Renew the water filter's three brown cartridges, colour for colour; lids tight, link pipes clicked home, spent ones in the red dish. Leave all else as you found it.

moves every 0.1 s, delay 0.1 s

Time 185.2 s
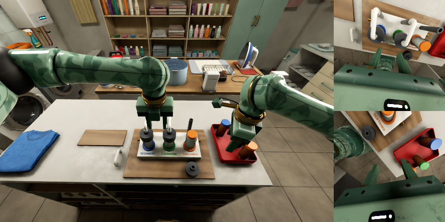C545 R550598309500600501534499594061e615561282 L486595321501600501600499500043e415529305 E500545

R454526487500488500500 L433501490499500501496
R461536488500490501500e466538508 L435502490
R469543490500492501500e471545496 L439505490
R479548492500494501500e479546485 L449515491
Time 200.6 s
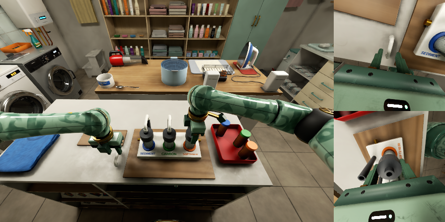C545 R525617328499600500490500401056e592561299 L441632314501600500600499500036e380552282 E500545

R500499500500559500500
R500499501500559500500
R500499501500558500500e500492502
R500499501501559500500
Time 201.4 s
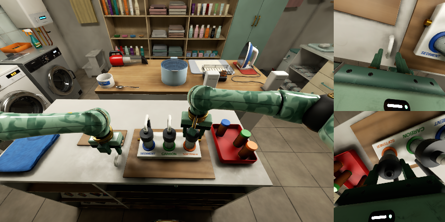C545 R525617328499600500403499523056e592552301 L441632314501600500600499500036e380552282 E500545

R501499501501558500500
R501499501501556500500
R499499500500542500500e495477504
R499499500500528500500e484448507
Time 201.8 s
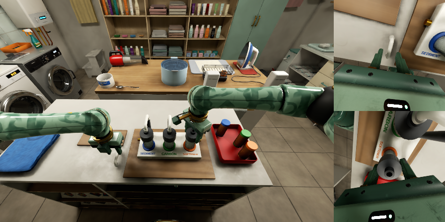C545 R525617328499600500451500587056e591547302 L441632314501600500600499500036e381552282 E500545

R499499500500520500500e470428507
R500498501501518500500e461431503
R501498501501512499500e472459500
hold
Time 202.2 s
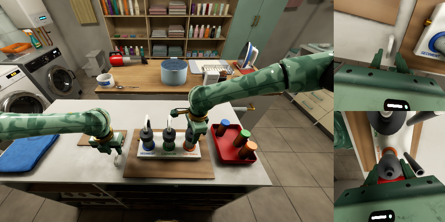C545 R524618328499600500484500599057e581523304 L441632314501600500600499500036e380552282 E500545

R501498501501501499500
hold
hold
R500498501501499499512
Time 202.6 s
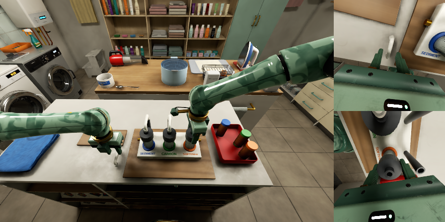C545 R525617328499600500489500599056e579519304 L441632314501600500600499500036e380552282 E500545

hold
R500498501
R500499500500500500500
R500499499500497500500 L500501500
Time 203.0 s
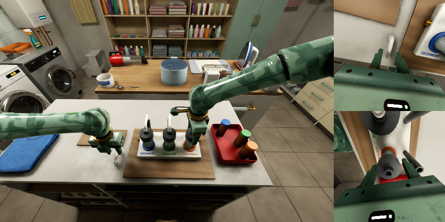C545 R525617328500600501489499599068e578519304 L441632314501600500600499500036e380552282 E500545

R500500499500483500500 L501505499
R500500499500467500500 L501512499
R500500500500453500500 L501520499
R500500500500444499500 L501525500
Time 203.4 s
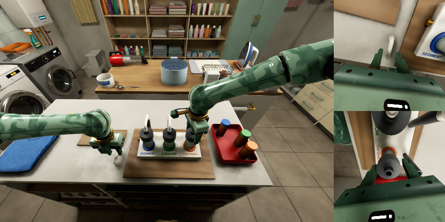C545 R525617328499600500466499594068e580521304 L441634314501600500600499500036e381553282 E500545

R500500500500441499500 L500523500
R500500499500440500500 L500516499
R500500499500439500500 L500508499
R501500499500439500500 L500502499500500501464
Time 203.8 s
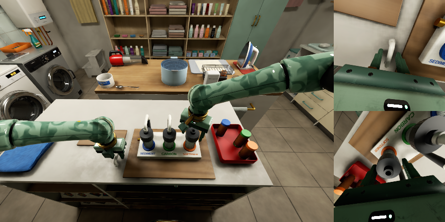C545 R525617328500600500407499538068e585528304 L441643314501600500600499500036e383558283 E500545

R500500499500440500500 L500500500
R500500500500439499500
R500500500500439499500
R500500500500440500500
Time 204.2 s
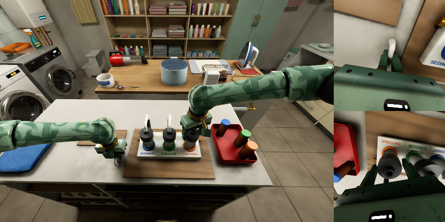C545 R525617328499600501412500452068e588534304 L441644314500600500600500500011e383559283 E500545

R500500499500440500500
R500500499500440499500e502509499
R500500500500439499500
R500499500500439500500
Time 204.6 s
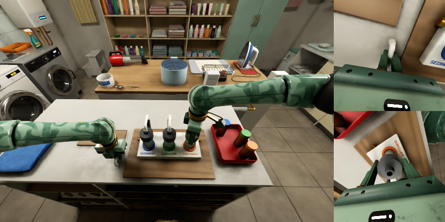C545 R525617328500600500481500402068e590540303 L441644314500600500600500500011e383559283 E500545

R501500499500439500500
R500500499500439500500 L500499499
R500500500500439500500 L500492499
R500500500500439500500 L500483500
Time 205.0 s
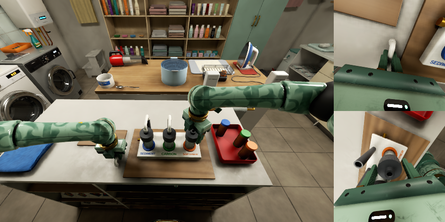C545 R525617328499600500564501423068e591545302 L441644314500600500600500500011e383559283 E500545

R500500499500439500500 L501468500
R500500499500439500500 L502456499
R500499499500439500500 L504447499500500500500
R500499500500439500500 L505443499
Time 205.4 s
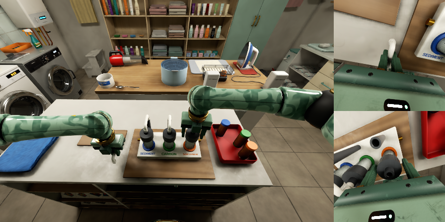C545 R525617328499600500600501501068e592550301 L441633314500600500600500500011e381553282 E500545

R500500500501439500500 L507442499
R500500500501440500500 L509443499
R500500499500440500500 L510445498500500500500
R500500499500441500500 L509449498
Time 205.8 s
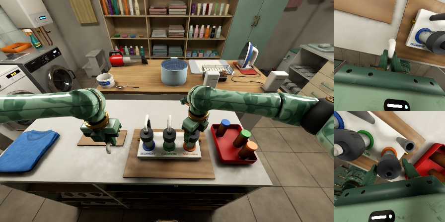C545 R525617328499600501563500578068e592555300 L444609314500600500600500500011e380540283 E500545

R500500499500447500500 L506462499
R500499500500457500500 L504476499
R500500500500475500500 L503488499
R500500499500491499460
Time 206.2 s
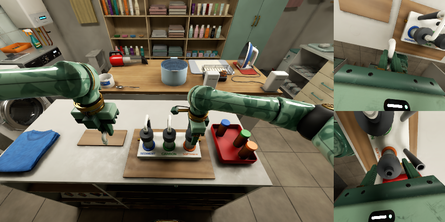C545 R525617328499600501492499600068e592559299 L446593313500600501600500500011e381531283 E500545

R500500499500499500460
R500499500500500500460
R500499500500501500490
R500499500500503500490
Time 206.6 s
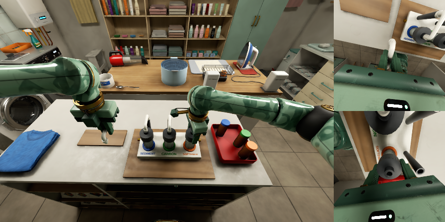C545 R525617328500600500484500599056e592560299 L447592313500600500600500500011e381530283 E500545

R500499500500516500490
R500499500500531500500
R500499500500545500500
R500499500501554500500
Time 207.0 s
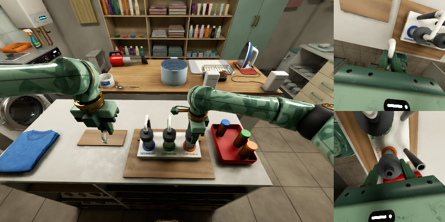C545 R525617328500600500507500600056e592559300 L447592313500600500600500500011e381530283 E500545

R500499501501558500500
R500499501501558500500
R500499501501559500500
R500499501501559500500
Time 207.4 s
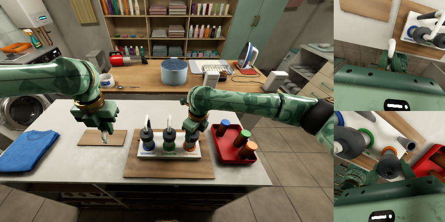C545 R525617328499600500576500564056e592554301 L447592313500600500600500500011e381530284 E500545

R500499501501559500500e499485503
R500499502501558500500
R500499502501558500500
R501499502501559500500
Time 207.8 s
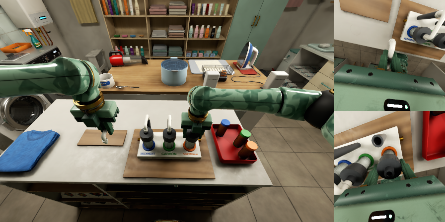C545 R525617328499600500599501485056e592549302 L447592313500600500600500500011e381530284 E500545

R501499502501558500500
R501499501501558500500
R501499501501558500500
R501499501501558500500
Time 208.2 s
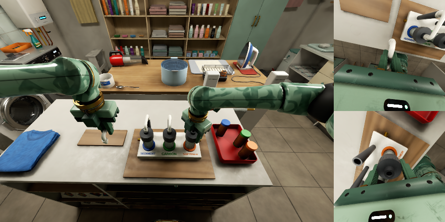C545 R525618328499600500553500416056e591545303 L447592313500600500600500500011e381530283 E500545

R501499501501559500500
R501499501501559500500
R501499501501558500500e495484502
R501499501500558500500
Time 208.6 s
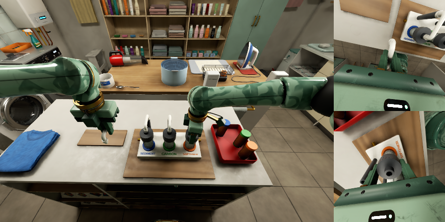C545 R525618328499600500472500404056e590540303 L447592313500600500600500500011e381530283 E500545

R501499500500558500500
R501499500500558500500
R501499500500559500500
R501499500500558500500
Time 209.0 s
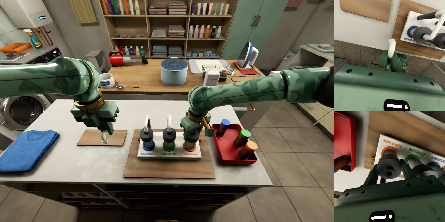C545 R525618328499600500409499458056e587534304 L447592313500600500600500500011e381530283 E500545

R501499500500558500500
R500498500500558500500
R500498500500558500500
R500498500500559500500e489481500 Le500499500
